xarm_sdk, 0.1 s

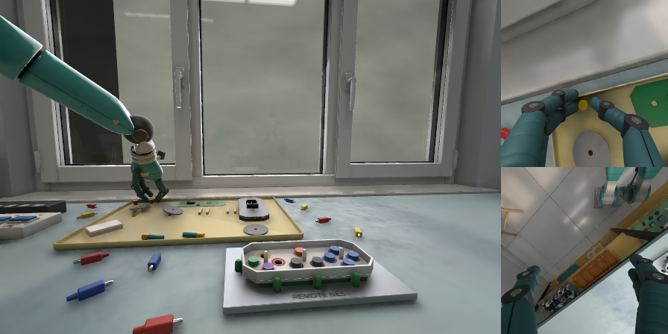R 347 -270 237, 0 0 -100, 0 100 0, 126, tips 0 -75 146, 12 74 147, -12 74 147. L 502 658 26, 34 40 -85, 39 -88 -26, 17, tips 0 17 146, 12 -17 146, -12 -17 147. Base. Head 34 6. Camera 163 52 183, 82 56 -10, 56 -83 0
right.set_servo_cartesian([346.6, -269.8, 236.9, -180.0, 0.1, -180.0])
right.set_gripper_position(850)
right.move_thumb(0.0, -74.9, 145.6)
right.move_index(11.5, 73.6, 146.7)
right.move_middle(-11.5, 73.6, 146.7)
left.set_servo_cartesian([501.6, 658.4, 25.9, -163.3, -27.0, 16.4])
left.set_gripper_position(113)
left.move_thumb(0.0, 17.3, 145.7)
left.move_index(11.5, -16.6, 146.4)
left.move_middle(-11.5, -16.6, 146.9)
base.move(0.0, 0.0, 0.0)
head.move(34.3, 5.7)

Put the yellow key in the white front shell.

left.set_servo_cartesian([501.4, 658.6, 25.5, -163.3, -26.9, 16.4])
left.set_gripper_position(67)
left.move_thumb(0.0, 13.1, 144.2)
left.move_index(11.5, -13.7, 146.4)
left.move_middle(-11.5, -12.9, 145.5)
base.move(-0.1, 0.0, 0.0)
